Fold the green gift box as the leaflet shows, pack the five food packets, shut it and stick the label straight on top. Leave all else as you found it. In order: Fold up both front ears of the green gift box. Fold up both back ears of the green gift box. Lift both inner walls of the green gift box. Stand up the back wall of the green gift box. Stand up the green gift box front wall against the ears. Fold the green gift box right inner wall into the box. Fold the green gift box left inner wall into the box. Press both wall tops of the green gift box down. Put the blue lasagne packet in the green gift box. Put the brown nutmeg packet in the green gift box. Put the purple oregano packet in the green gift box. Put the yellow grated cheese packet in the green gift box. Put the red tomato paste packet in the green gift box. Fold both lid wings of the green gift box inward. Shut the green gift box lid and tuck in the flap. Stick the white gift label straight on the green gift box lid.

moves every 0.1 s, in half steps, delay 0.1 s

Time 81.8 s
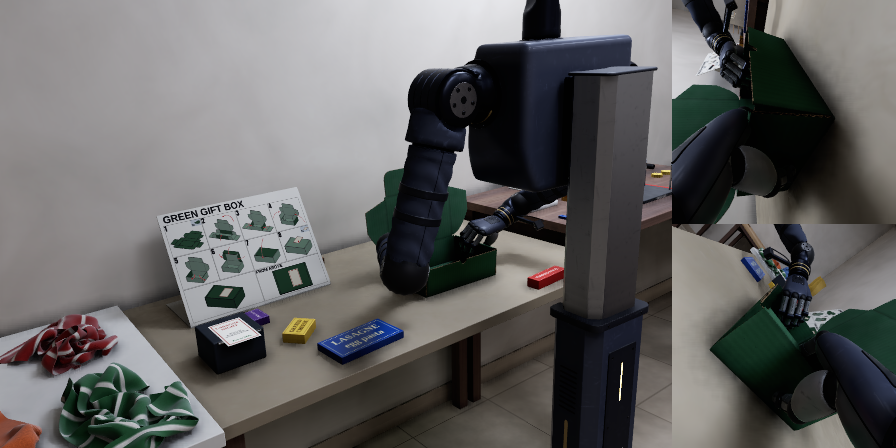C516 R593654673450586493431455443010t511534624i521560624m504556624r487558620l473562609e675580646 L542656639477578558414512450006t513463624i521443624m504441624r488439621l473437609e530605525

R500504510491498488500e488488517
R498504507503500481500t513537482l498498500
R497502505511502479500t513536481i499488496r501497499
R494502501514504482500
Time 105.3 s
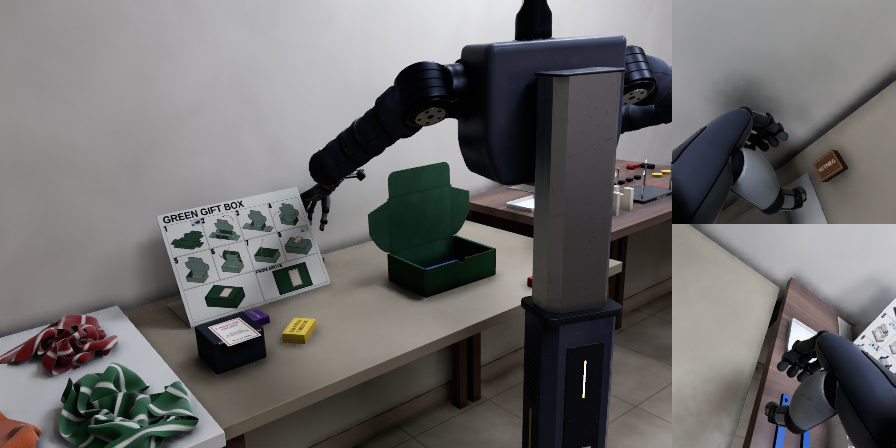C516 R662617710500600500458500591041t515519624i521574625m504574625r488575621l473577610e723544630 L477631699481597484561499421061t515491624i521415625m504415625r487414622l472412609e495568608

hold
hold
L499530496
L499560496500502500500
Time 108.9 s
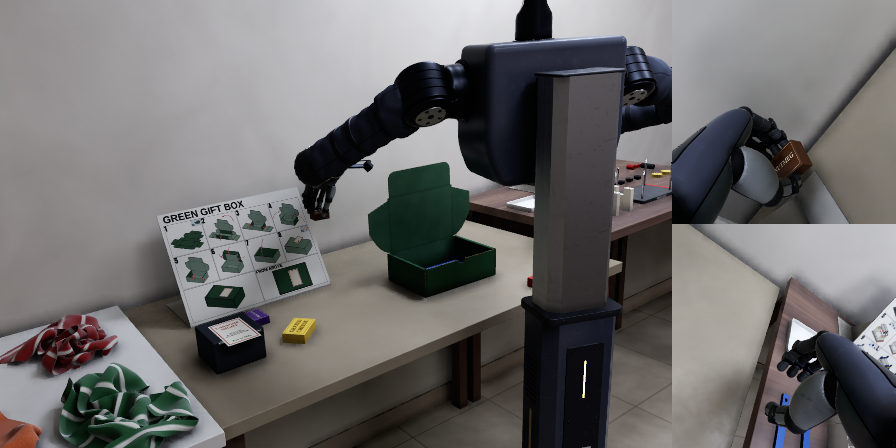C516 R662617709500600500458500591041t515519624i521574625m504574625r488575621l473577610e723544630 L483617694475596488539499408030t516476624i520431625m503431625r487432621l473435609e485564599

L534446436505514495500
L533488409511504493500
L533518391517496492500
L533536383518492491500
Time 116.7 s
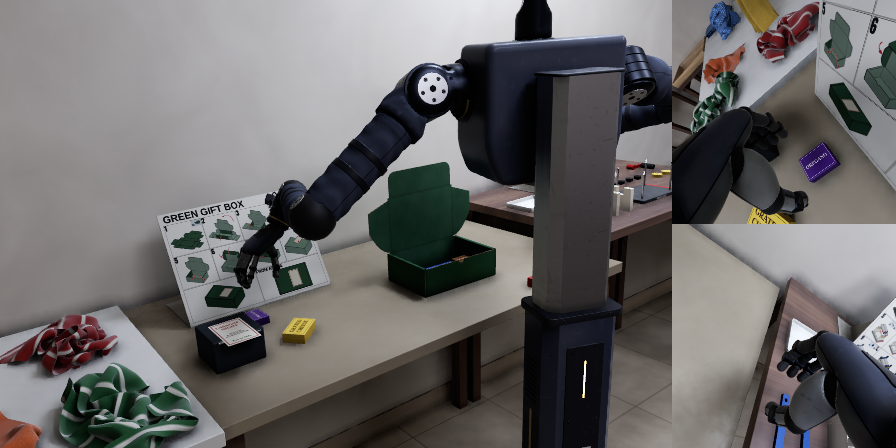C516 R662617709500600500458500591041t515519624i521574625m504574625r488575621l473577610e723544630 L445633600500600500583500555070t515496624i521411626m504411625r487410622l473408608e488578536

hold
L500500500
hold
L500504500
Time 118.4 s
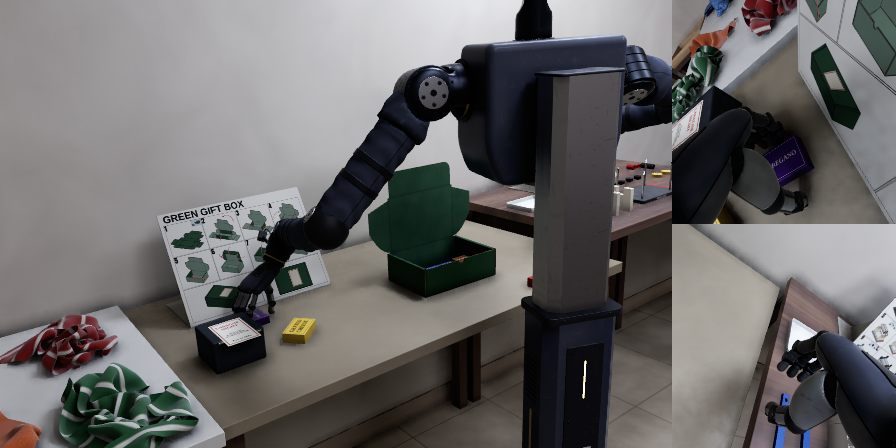C516 R662617709500600500458500591041t515519624i521574625m504574625r488575621l473577610e723544630 L442658601500600500579500561070t515496624i521411626m504411625r487410622l473408608e493587545

Li500510500m500512500l500513500
Lt500489500i500510500m500512500r500512500l500511500
Lt500490500i500512500m500506500r500510500l500504500
Li500506500m500506500r500505500l500504500
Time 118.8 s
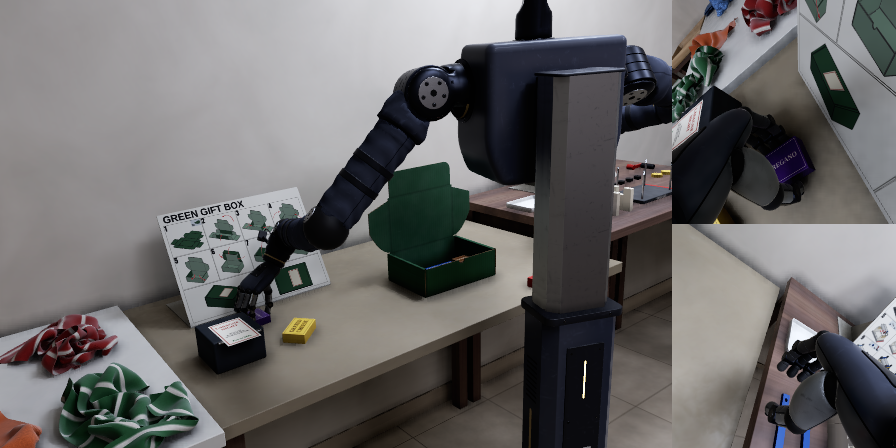C516 R662617709500600500458500591041t515519624i521574625m504574625r488575621l473577610e723544630 L442658601500600500579500561045t515483624i521422626m504424626r487423622l473424609e493587545

Lt500500499i500501499m500502499r500501500l500504500
Lt500492499i499504499m500503499r500502499
Lt501484497i499508499m501504499
Lt501479496i500510498m501505499r500503499
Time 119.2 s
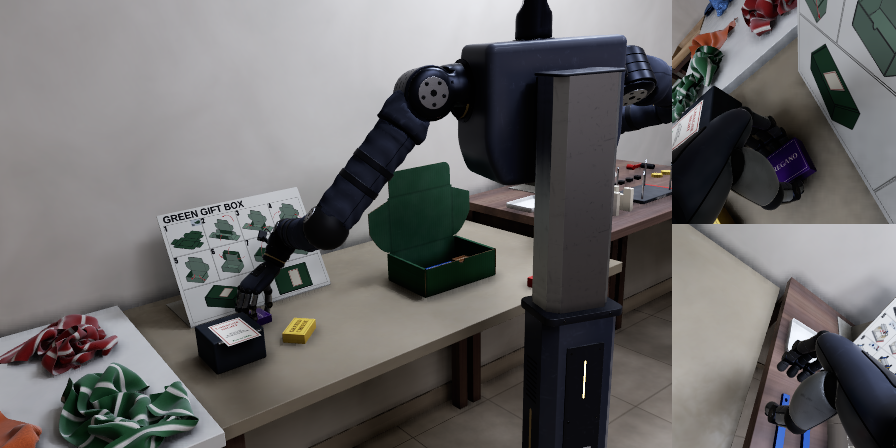C516 R662617709500600500458500591041t515519624i521574625m504574625r488575621l473577610e723544630 L442658601500600500579500561042t515483624i521426625m504426625r487427622l473429609e493587545

Li500510498
Lt500479495i500513497m500508498l500502500
hold
hold
L502464501i499512498
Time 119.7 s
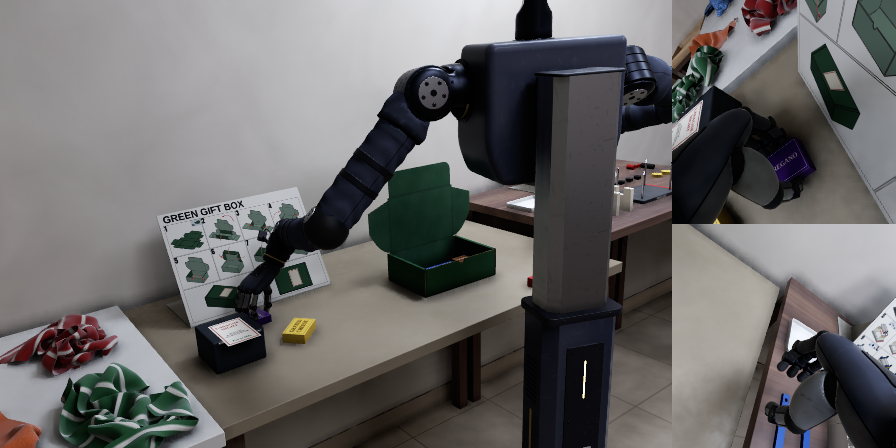C516 R662617709500600500458500591041t515519624i521574625m504574625r488575621l473577610e723544630 L442658601500600500579500561039t515481624i521427625m504427625r487427621l473431609e493587545

L509428504500502500500
L535422510500514500500
L565436521500528500500e489480466
L592454531500540500500e495486470
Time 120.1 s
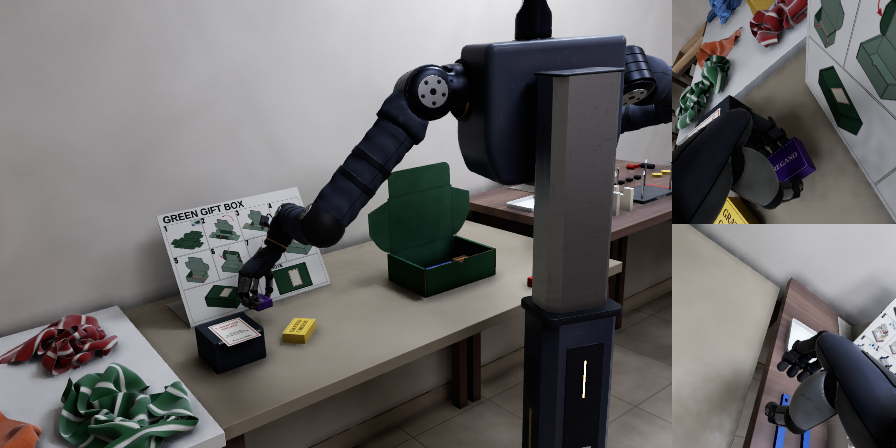C516 R662617709500600500458500591041t515519624i521574625m504574625r488575621l473577610e723544630 L446646602500600500582500557039t515481624i521426626m504427625r487427621l473431609e491584541

L610472537500548498500e501494479
L619480541498552499500e503498489
L622480542500552500500e504502499
L622480542500552500500e504506507
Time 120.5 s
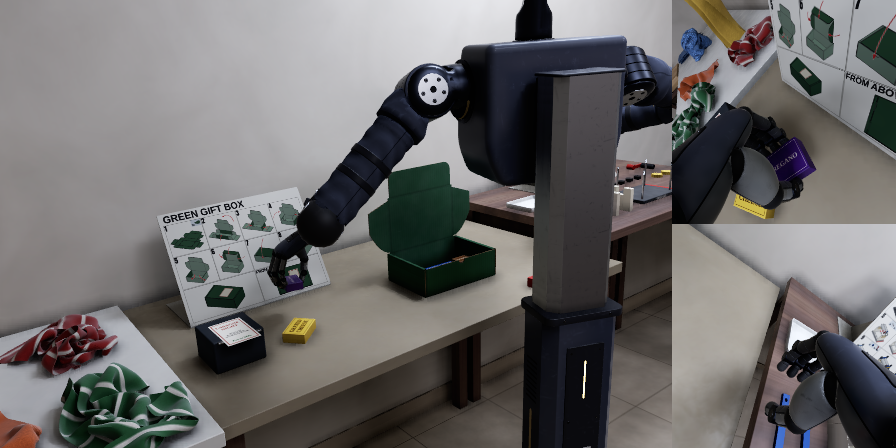C516 R662617709500600500458500591041t515519624i521574625m504574625r488575621l473577610e723544630 L468639610499600500596501527039t515481624i521426626m504427625r487427621l473431609e491582536

L621480540500552498500e504512516
L622480542500552498500e508516523
L622482542500552498500e512522532
L620482543500550498500e518526539
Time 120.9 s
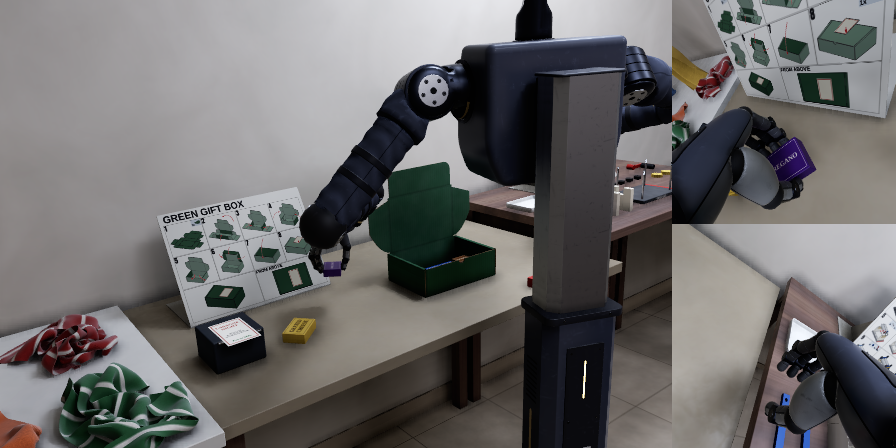C516 R662617709500600500458500591041t515519624i521574625m504574625r488575621l473577610e723544630 L495634619499600500599501487039t515481624i521426626m504427625r487427621l473431609e492584540

L618484543501548498500e524532546
L617488549501546498500e532536554
L614494554500542498500e542538564
L612500561500538500500e550538570
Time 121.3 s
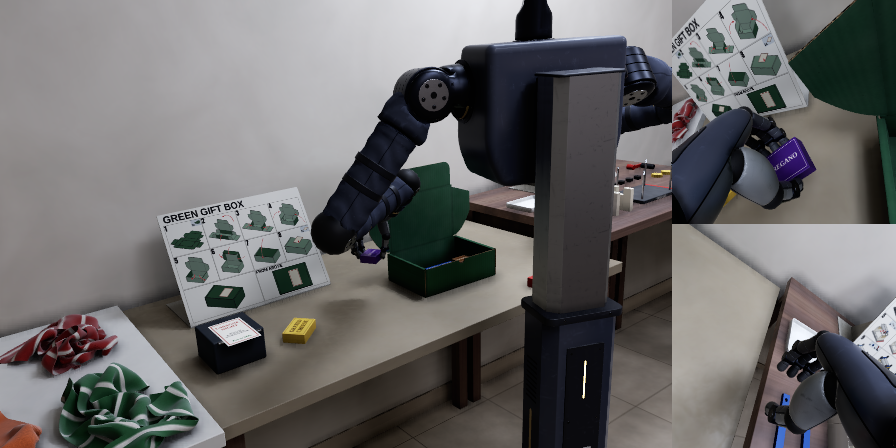C516 R662617709500600500458500591041t515519624i521574625m504574625r488575621l473577610e723544630 L521631629500600500588500452039t515481624i521426626m504427625r487427621l473431609e498592550

L610504563500534500500t499480495r501502500e556534575
L611504565500532498500e558528576
L610504563501532498500e559522574
L604502561501532498500e558516568
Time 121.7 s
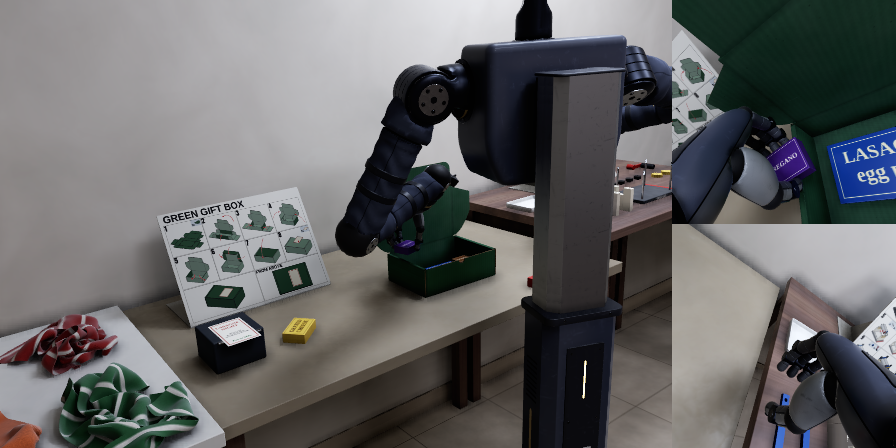C516 R662617709500600500458500591041t515519624i521574625m504574625r488575621l473577610e723544630 L546631642499600499572500430039t515481624i521427626m504427626r488427622l473431609e510599567

L596502557502528500500e555508563
L579502546500522500500
L558502535500518498500
L531502517
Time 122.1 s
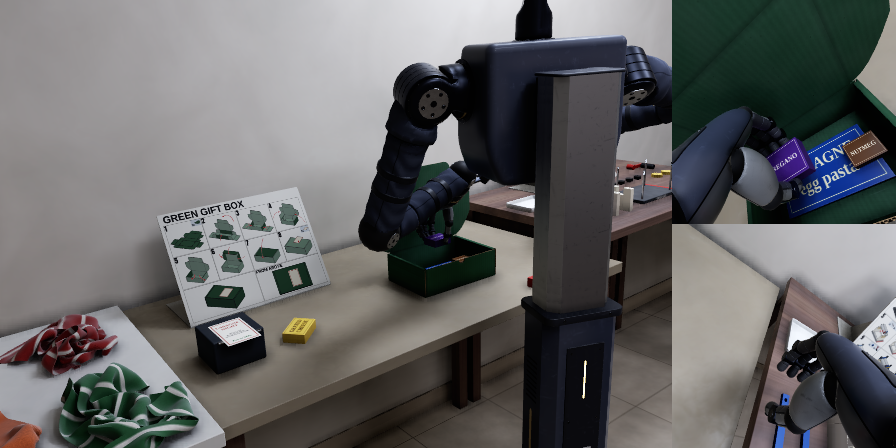C516 R662617709500600501458500591041t515519624i521574625m504574625r488575621l473577610e723544630 L567632655499600500555500417039t514481624i521427626m504427626r488427622l473431609e522601581

hold
hold
hold
hold
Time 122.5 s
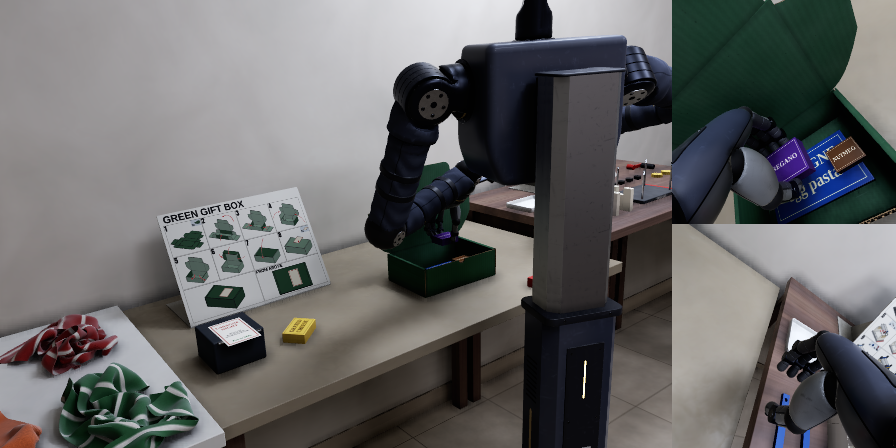C516 R662617709500600500458500591041t515519624i521574625m504574625r488575621l473577610e723544630 L571632657500600500552500415039t514481624i521427626m504427626r488427622l473431609e525601583

hold
L500522502
L500546502500498500500
L500562500
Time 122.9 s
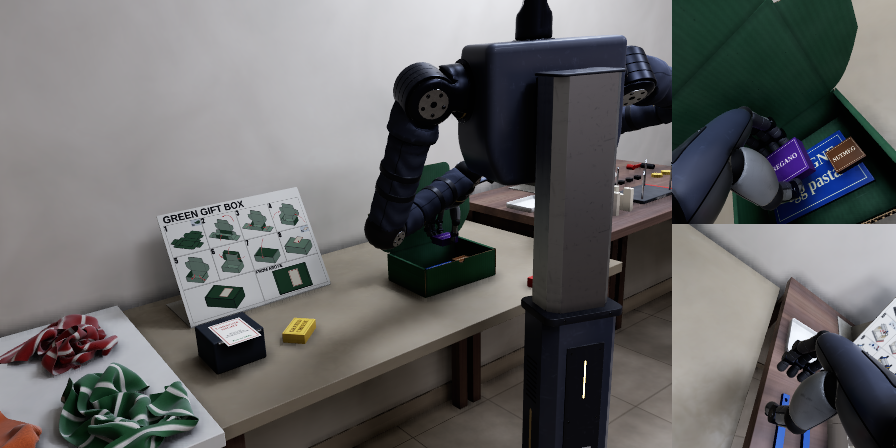C516 R662617709500600500458500591041t515519624i521574625m504574625r488575621l473577610e723544630 L571634657500600500552500415039t514481624i521427626m504427626r488427622l473431609e525602582

L500566500e501504489
L500560500e500502492
L498548500e502502493
L500534500e503502495
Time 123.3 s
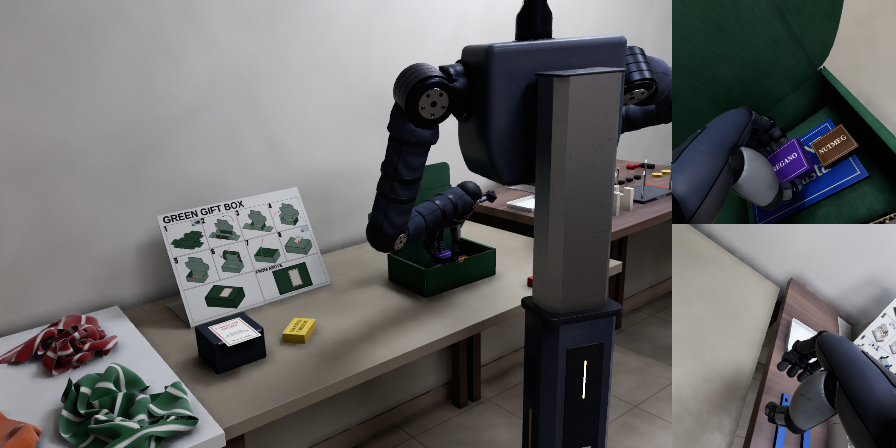C516 R662617709500600500458500591041t515519624i521574625m504574625r488575621l473577610e723544630 L571647657500600500553500415039t514481624i521427626m504427626r488427622l473431609e526602580

L500522500t501484497i500509498m500505499
L500510500t500495500i500503500m500502500r500501500
Lt500501500i500499500m500499500r500499500l500499500
L500500498t500502500i500498500m500498500r500498500l500497500
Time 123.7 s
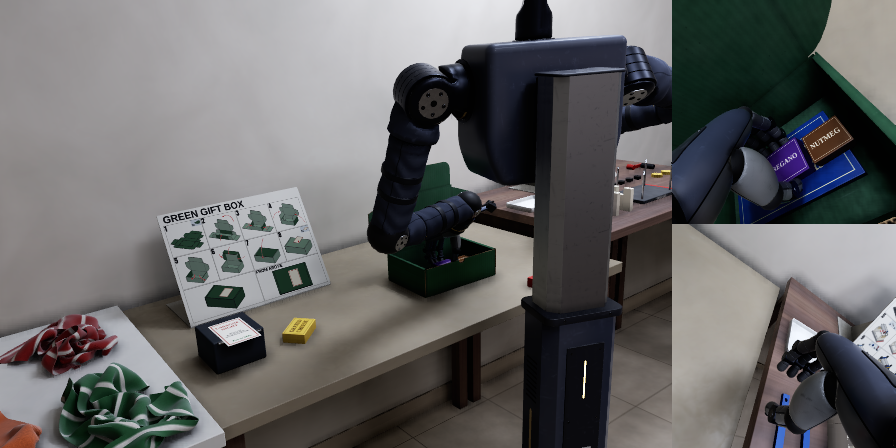C516 R662617709500600500458500591041t515519624i521574625m504574625r488575621l473577610e723544630 L571653657500600500553500415041t515482624i521426626m504427626r488427622l473431609e526603579

Lt500502500i500497500m500497500r500496500l500496500
Lt500503500i500496500m500496500r500495500l500495500
Lt500505500i500494500m500494500r500493500l500490500
Lt500503500r500495500
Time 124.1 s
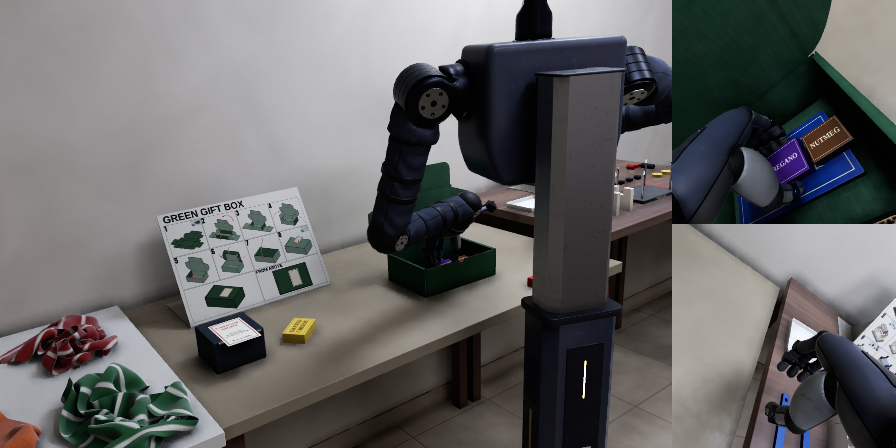C516 R662617709500600500458500591041t515519624i521574625m504574625r488575621l473577610e723544630 L571653657500600500553500415047t515485624i521423626m504423626r488423622l473427609e526603579

Ll500493500
hold
Ll500498500
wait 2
L500460500
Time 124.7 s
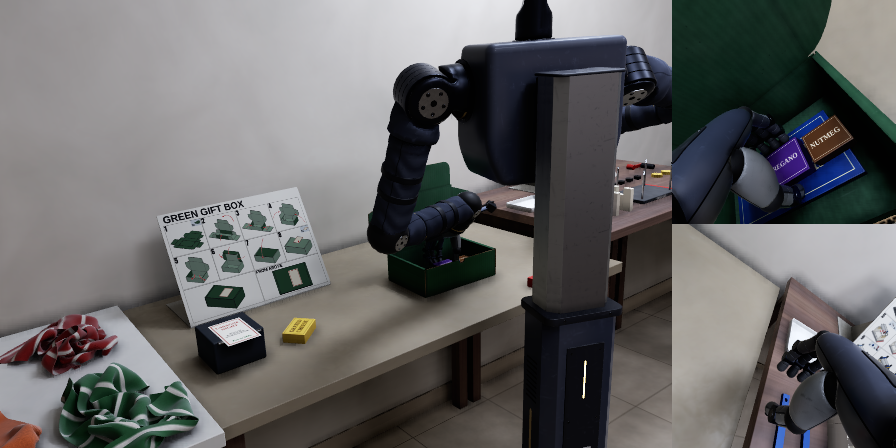C516 R662617709500600500458500591041t515519624i521574625m504574625r488575621l473577610e723544630 L571653657500600500553500415054t514488624i521418626m504419626r488418622l473416610e526603579

L498422499500498500500t501504500i500496500m500496500r500496500l500496500
L482414486500496500500t501512500i500488500m500488500r500488500l500492499e480494503
L463428468500494500500t500512500i500488500m500488500r500488500l500492498e464492488
L440454447500492500500l500493497e447492460
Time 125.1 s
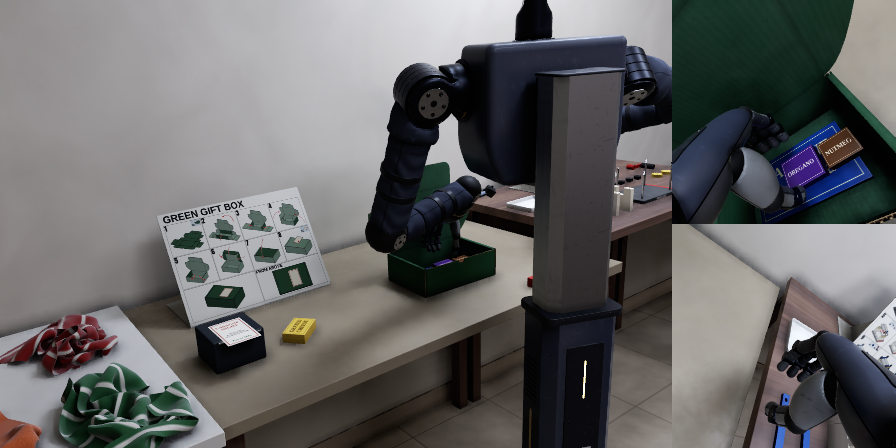C516 R663617709500600500458500591041t515519624i521574625m504574625r488575621l473577610e723544630 L569638655500600500555500416070t515496625i521410626m504410626r488410622l473409609e522602579

L418480427500488500500e434488432
L405496416500486500500e426480415
L402502413500486500500t500501500e422468408
L402504413498484500500e422454408
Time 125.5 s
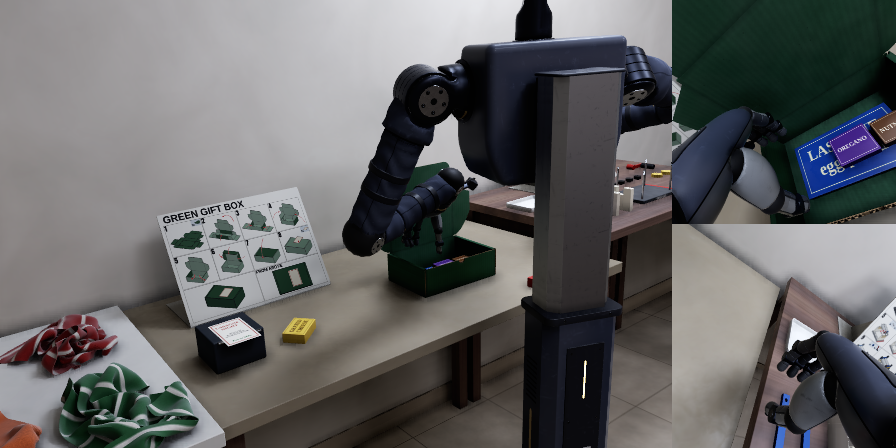C516 R662617709500600500458500591041t515519624i521574625m504574625r488575621l473577610e723544630 L553634642500600501561500421080t515501624i521406626m504406626r488405622l473407608e510599566

L403502415498484500500e422440410
L401502417500482500500e423428414
L399502418500480500500e427414419
L398500420500476502500e429402431
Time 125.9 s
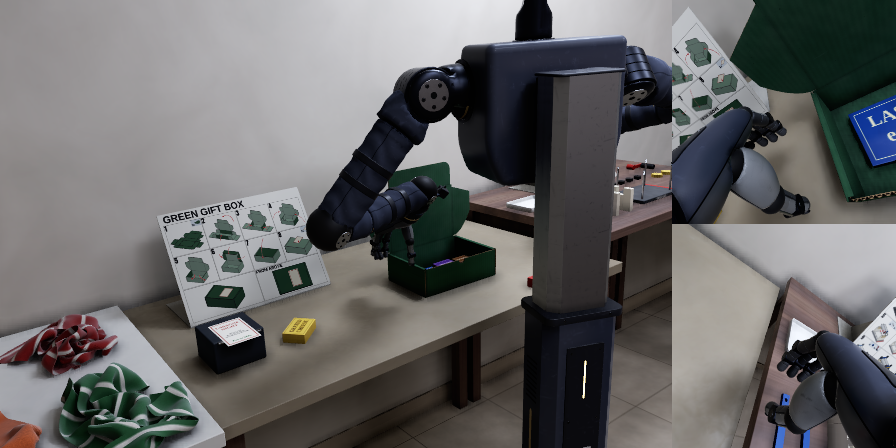C516 R662617709500600500458500591041t515519624i521574625m504574625r488575621l473577610e723544630 L531634623501600500570500429081t515502624i521406626m504406626r488405622l473407608e492586546

L396498423498474500500
L395498423498472500500
L395498423500472502500
L395498423500472502500
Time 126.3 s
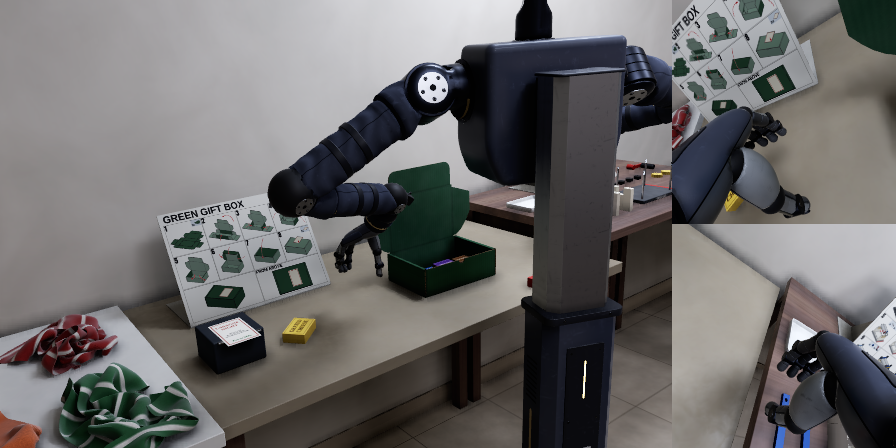C516 R662617709500600500458500591041t515519624i521574625m504574625r488575621l473577610e723544630 L508634605501600500583500444081t515502624i521406626m504406626r488405622l473407608e477562533

L397498424498472500500
L400496430498474500500
L406496435500474500500e478376594
L423496445500478500500e492414568
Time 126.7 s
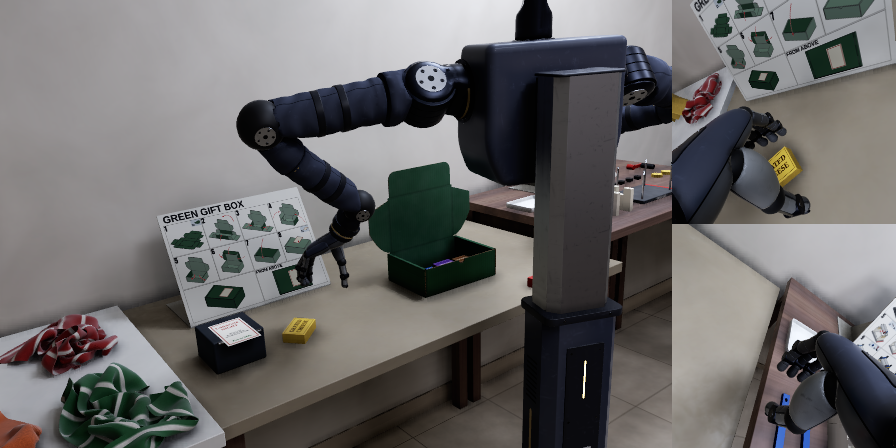C516 R662617709500600501458500591041t515519624i521574625m504574625r488575621l473577610e723544630 L486634589500600500592500462081t515502624i521406626m504406626r488405622l473407608e465528544

L442496459499484502500
L469498475498492500500
L489498490500496500500
hold
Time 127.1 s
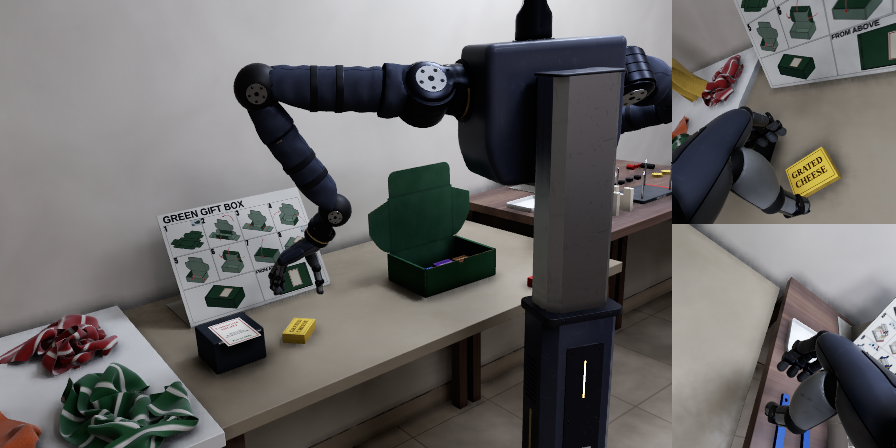C516 R662617709500600500458500591041t515519624i521574625m504574625r488575621l473577610e723544630 L473633580500600500596500473081t515501624i521405626m504406626r488405622l473407608e465515554

hold
L500500502
hold
L500516498
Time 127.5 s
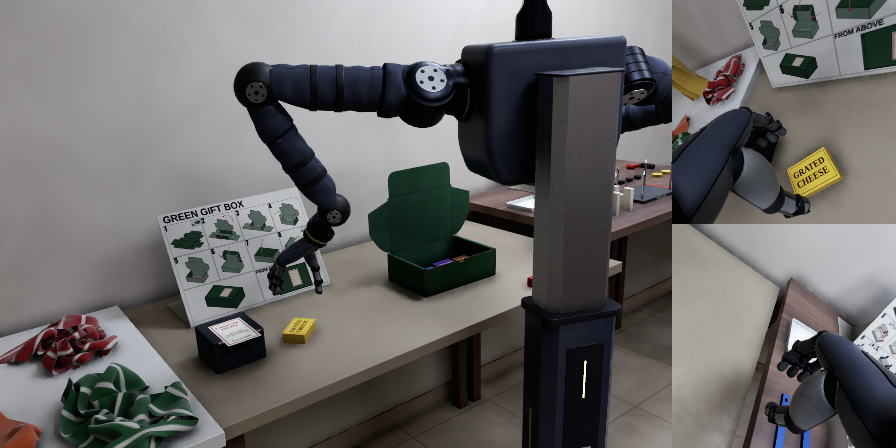C516 R662617709500600500458500591041t515519624i521574625m504574625r488575621l473577610e723544630 L473633580500600500597500474081t515501624i521405626m504406626r488405622l473407608e465515554

L497542497
L495564497
L495574497500498500500
L497572497
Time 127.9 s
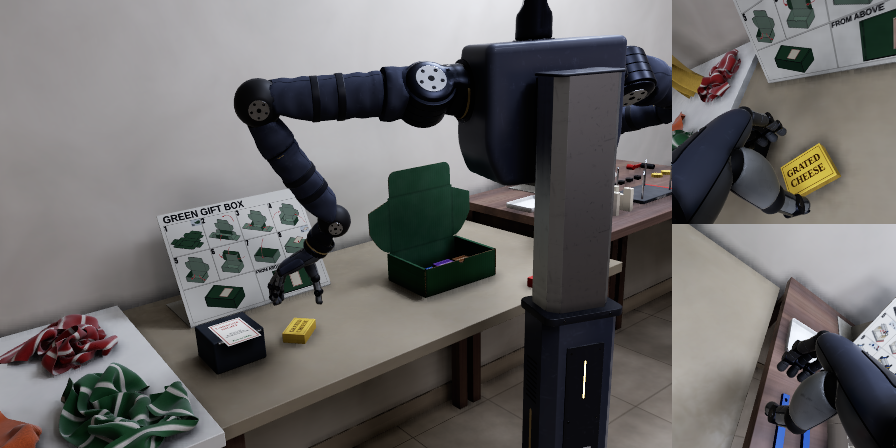C516 R662617709500600500458500591041t515519624i521574625m504574625r488575621l473577610e723544630 L472641579500600500597500474081t515501624i521405626m504406626r488405622l473407608e465525546

L498560499
L500548500
L500536502
L500524500
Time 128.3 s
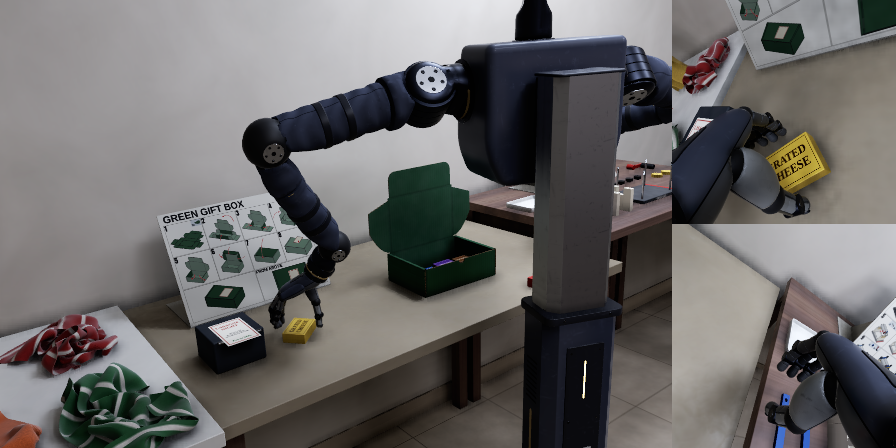C516 R662617709500600500458500591041t515519624i521574625m504574625r488575621l473577610e723544630 L472655579500600500597500475081t515501624i521405626m504406626r488405622l473407608e470542534

hold
hold
hold
Lt500492500i500506500m500508500r500508500l499510501
Lt500488500i500510500m500511500r500511500l499513501
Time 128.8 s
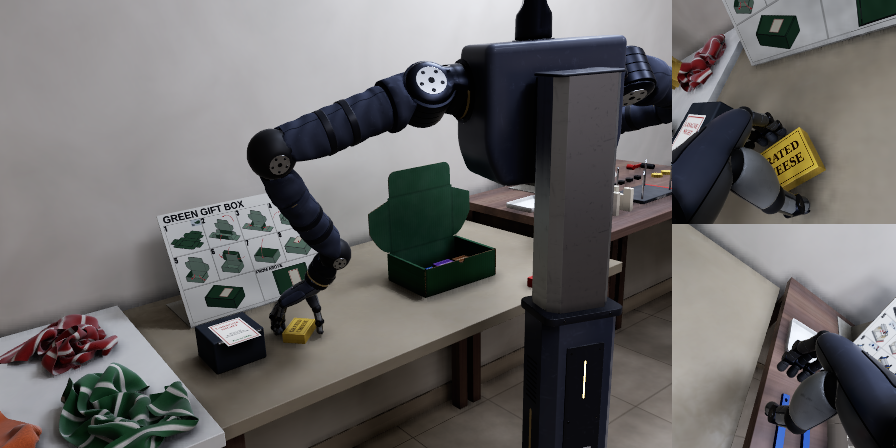C516 R662617709500600500458500591041t515519624i521574625m504574625r488575621l473577610e723544630 L472658579500600500597500475081t515501624i521405626m504406626r488405622l473407608e471545532

Lt500489500i500510500m500511500r500511500l499512500
Lt500489500i500510500m500512500r500512500
Lt500490500i500510500m500506500r500505500l500503500
Lt500502500i500504500r500505500
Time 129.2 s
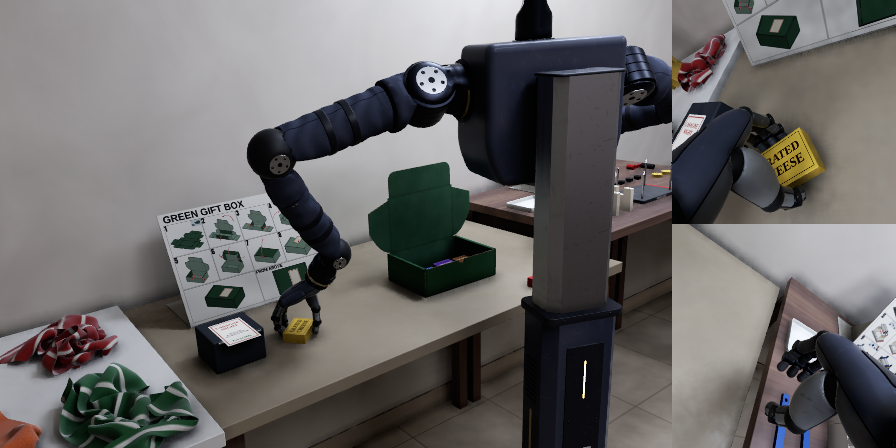C516 R662617709500600500458500591041t515519624i521574625m504574625r488575621l473577610e723544630 L472658579500600500597500475055t515488625i521418626m504419626r488419622l472421609e471545532

Lt500499500m501503499r500501500l500503500
L502500500t501490499i500505499m501504499r500502499
Lt501480497i500508498m500505498r500502499
Lt501478497i500509499m500506499
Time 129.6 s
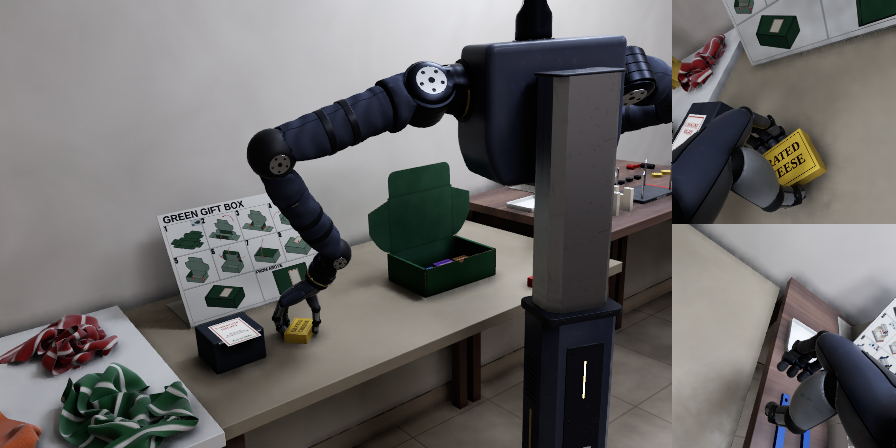C516 R662617709500600500458500591041t515519624i521574625m504574625r488575621l473577610e723544630 L472658579500600500597500475051t515488625i521422626m504422626r488422622l472424609e471545532

Lt501478497i500511499m500508499l500502500
Lr500502500
Lt500479496i500512498m500508498
Ll501502500
hold
L500480500
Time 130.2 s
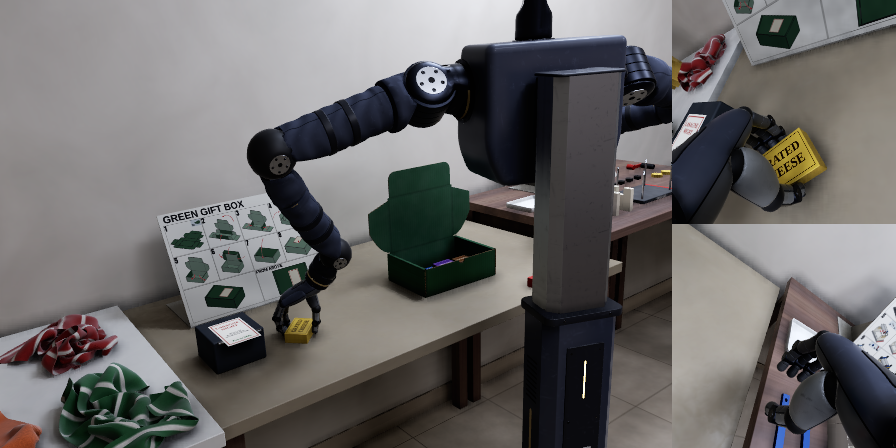C516 R662617709500600500458500591041t515519624i521574625m504574625r488575621l473577610e723544630 L472658579500600500597500475049t516487624i521422625m504423626r487423622l472425609e471545532

L500446502
L516430515500504500500
L539432532500510500500
L561448549500516500500t499479497r500502500
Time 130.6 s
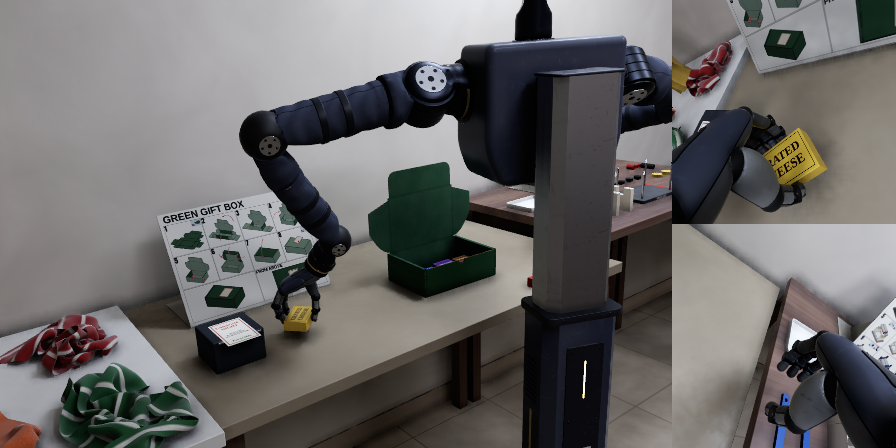C516 R662617709500600501458500591041t515519624i521574625m504574625r488575621l473577610e723544630 L473649580500600500596500474049t516487624i521422625m504423626r487423622l473426609e467536538

L580466565500520500500
L590478573500522500500
L593482576500524500500
L596484579500524500500
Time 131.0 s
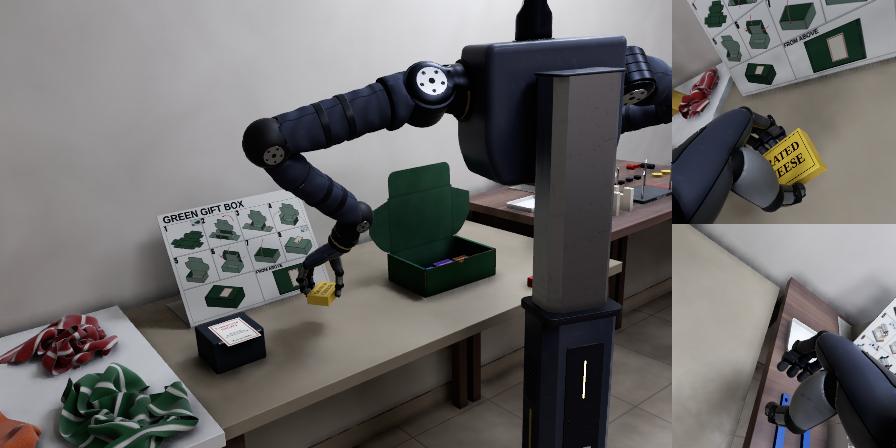C516 R662617709500600500458500591041t515519624i521574625m504574625r488575621l473577610e723544630 L489640593500600500592500460049t516487624i521423625m504423625r487423622l473426609e470544535

L596484581500524500500
L596484579502526500500
L595484577502526500500e550598545
L595482577500524500500e553590563
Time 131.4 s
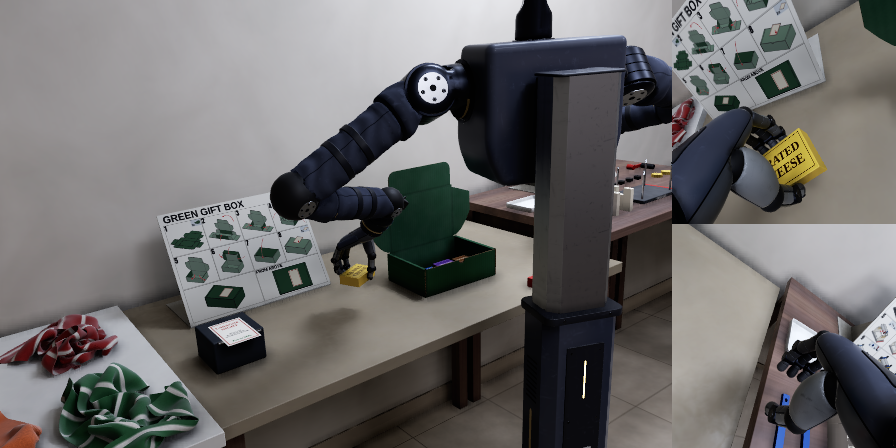C516 R662617709500600500458500591041t515519624i521574625m504574625r488575621l473577610e723544630 L510636610500600500583500444049t515487624i521423625m504423625r487423622l473426609e481570535

L593482578500524500500e557582572
L594486580500524498500t499478496i500510499r501503500l500501500e560572576
L596490579500524498500e561562582
L593492576502524500500e559550582
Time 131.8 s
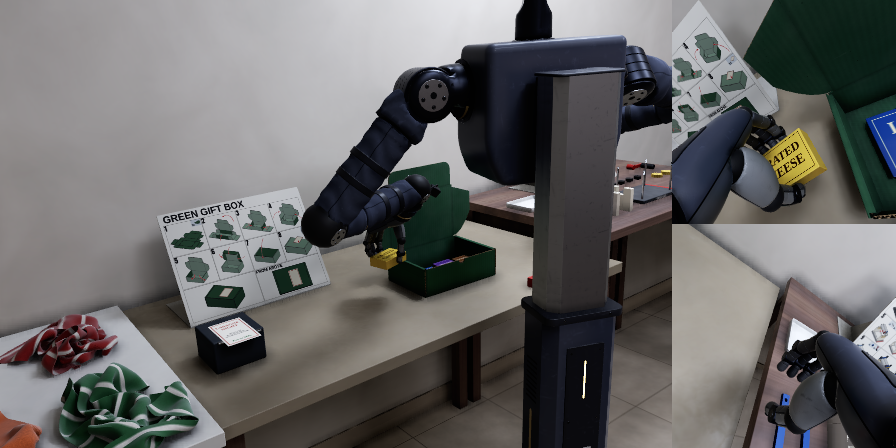C516 R662617709500600500458500591041t515519624i521574625m504574625r488575621l473577610e723544630 L531633628500600499571500430049t515487624i521423625m504423625r487423622l473426609e494588551

L588494571502524500500e556538577
L575498562500522500500e549526564
L559500547500518498500e537514551
L536500530501510498500
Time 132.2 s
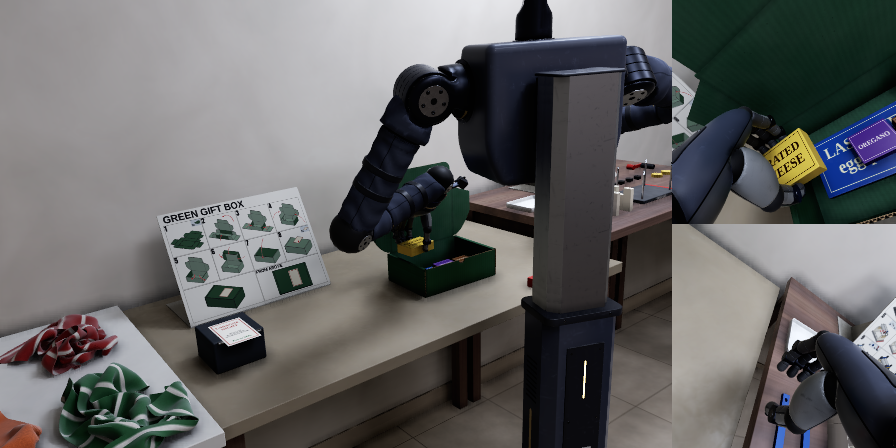C516 R662617709500600500458500591041t515519624i521574625m504574625r488575621l473577610e723544630 L551632643499600500557500418049t515487624i521422626m504423625r488423622l473426609e507597568

L515500513502504500500
hold
hold
hold
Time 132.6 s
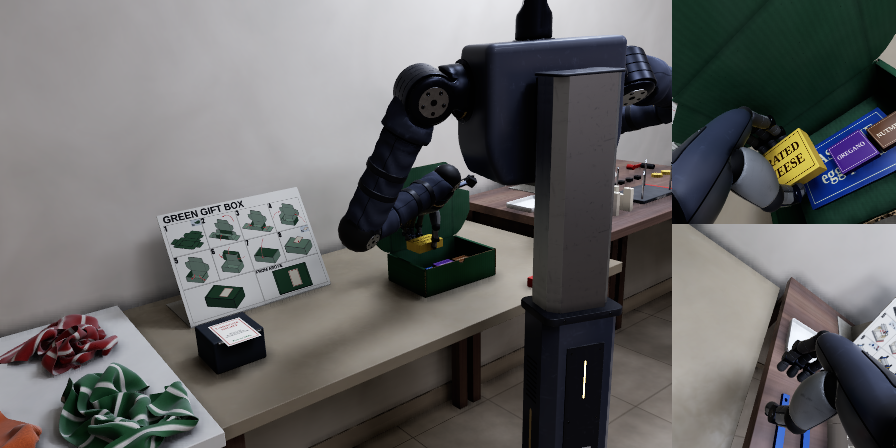C516 R662617709500600500458500591041t515519624i521574625m504574625r488575621l473577610e723544630 L556632648499600500553500415049t515487624i521422626m504423625r488423622l473426609e510598572

L498522499
L498546499500502500500
L500562498
L500564498
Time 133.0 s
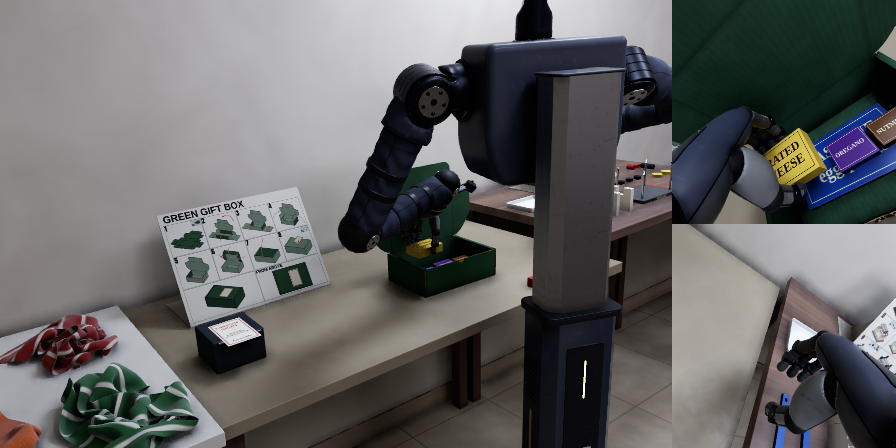C516 R662617709500600500458500591041t515519624i521574625m504574625r488575621l473577610e723544630 L555637647500600500553500415049t515487624i521422626m504423625r488423622l473426609e510598571

L500558500e502502491
L500548500
L500534500
L500524498t498484498i500508499m500505499r500502499
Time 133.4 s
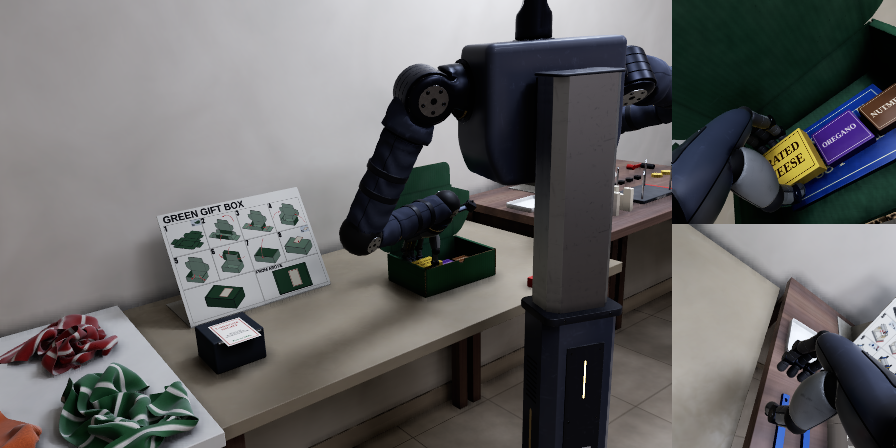C516 R662617709500600500458500591041t515519624i521574625m504574625r488575621l473577610e723544630 L555650647499600500552500415049t515487624i521422626m504423625r488423622l473426609e511599568

L500510500t499495500i500503500m500502500r500501500
L500502500t500501500i500499500m500499500r500499500l500499500
Lt500502500i500498500m500498500r500498500l500497500
Lt500502500i500496500m500497500r500496500l500496500
